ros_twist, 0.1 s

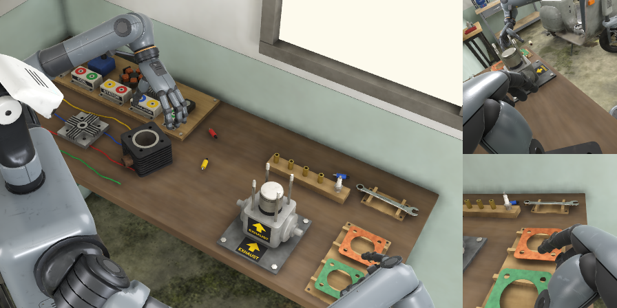R 645 -277 63, -33 56 -76, 91 42 -8, 71, tips 17 -13 122, 29 105 124, 6 44 75, -13 40 67. L 412 305 189, -22 -13 -97, -34 94 -5, 96, tips 17 23 117, 30 -116 117, 6 -118 118, -19 -117 115. Base. Camera 13 -780 1219, 35 60 -72, 87 -48 2

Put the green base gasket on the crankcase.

right_twist: {linear: {x: 0.000, y: 0.000, z: 0.000}, angular: {x: 0.00, y: 0.00, z: 0.00}}
right_gripper: {position: 0.071}
right_thumb: {thumb_x: 0.000, thumb_y: 0.000, thumb_z: 0.000}
right_index: {index_x: 0.000, index_y: 0.000, index_z: 0.000}
right_middle: {middle_x: 0.000, middle_y: 0.000, middle_z: 0.000}
right_ring: {ring_x: 0.000, ring_y: 0.000, ring_z: 0.000}
left_twist: {linear: {x: -0.069, y: 0.084, z: -0.061}, angular: {x: 0.09, y: -0.13, z: -0.58}}
left_gripper: {position: 0.096}
left_thumb: {thumb_x: 0.000, thumb_y: 0.000, thumb_z: 0.000}
left_index: {index_x: 0.000, index_y: 0.000, index_z: 0.000}
left_middle: {middle_x: 0.000, middle_y: 0.000, middle_z: 0.000}
left_ring: {ring_x: 0.000, ring_y: 0.000, ring_z: 0.000}
cmd_vel: {linear: {x: 0.000, y: 0.000}, angular: {z: 0.00}}
